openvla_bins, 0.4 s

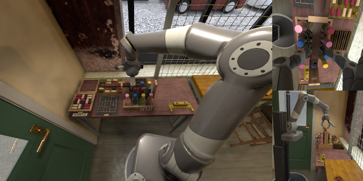R -23 -70 696, 0 52 85, -4 -85 52, 38, tips 0 -32 175, 30 120 161, 0 30 178, -30 125 156. Base. Camera 1664, 0 -60 -80

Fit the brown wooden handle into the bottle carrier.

138 129 131 129 128 130 64 128 128 128 128 128 128 128 128 128 128 128 128 128 128 128
